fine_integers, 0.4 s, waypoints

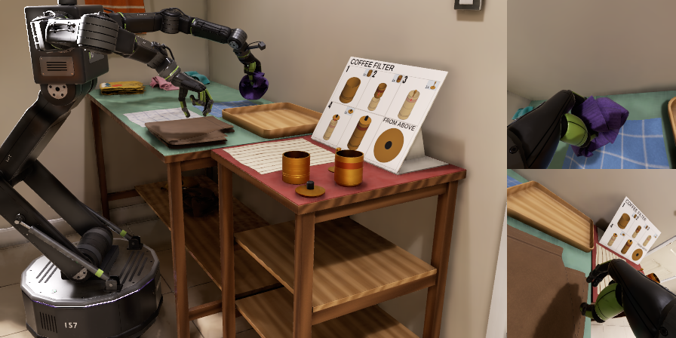R 453 -145 885, 8 2 -100, 98 18 8, 39, tips 15 20 125, 24 74 126, 6 74 125, -10 41 66, -21 39 59. L 625 455 884, 2 3 -100, -44 -90 -4, 12, tips 16 -36 123, 24 -63 125, 7 -62 125, -10 -43 56, -22 -41 51. Base. Camera 680 -1802 1243, -3 95 -31, 100 2 -1
45277,-14476,88491,19741,23811,1019,3914,1461,1962,12455,2404,7387,12571,621,7364,12520,-980,4064,6582,-2148,3924,5938,62523,45477,88390,-30270,7051,-227,1160,1598,-3599,12316,2357,-6311,12490,707,-6209,12547,-993,-4288,5604,-2163,-4150,5110,0,0,0

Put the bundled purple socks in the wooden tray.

45280,-14484,88490,19734,23828,1016,3957,1462,1972,12455,2406,7381,12572,619,7409,12517,-981,4067,6591,-2129,3924,5944,64906,39087,90122,-29330,9735,-339,0,1773,-5708,11496,2154,-5153,12093,592,-4931,12008,-1033,-4247,5598,-2096,-4065,5178,-3,-4,-3
